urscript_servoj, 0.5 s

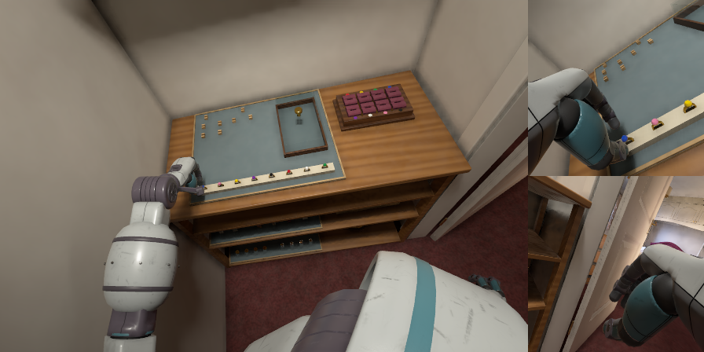R joints 1 28 -43 109 -72 -47 103, 428 -70 623, 56 13 -82, 83 -17 53, 30, tips 21 33 154, 30 83 155, 6 83 154. L joints -27 31 61 114 49 -57 10, 273 787 877, 10 7 -99, -79 -59 -12, 11, tips 21 -35 153, 23 -80 155, 9 -54 93. Torso joints 493. Base. Camera 61 249 1604, 38 40 -83, 51 -84 -18
servoj([0.0161, 0.4809, -0.7553, 1.9083, -1.2510, -0.8158, 1.8058]) # right
rq_move(191) # right
set_thumb([0.021, 0.033, 0.154]) # right
set_index([0.030, 0.083, 0.155]) # right
set_middle([0.006, 0.083, 0.154]) # right
servoj([-0.4682, 0.5454, 1.0572, 1.9946, 0.8619, -0.9892, 0.1777]) # left
rq_move(231) # left
set_thumb([0.021, -0.035, 0.153]) # left
set_index([0.023, -0.080, 0.155]) # left
set_middle([0.009, -0.054, 0.093]) # left
set_torso([0.493])
set_base([0.000, 0.000, 0.0000])

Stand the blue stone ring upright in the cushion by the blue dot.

servoj([-0.4437, 0.5448, 1.0131, 1.9504, 0.8476, -0.9537, 0.1650]) # left
set_thumb([0.022, -0.036, 0.153]) # left
set_base([0.000, 0.000, -0.0001])
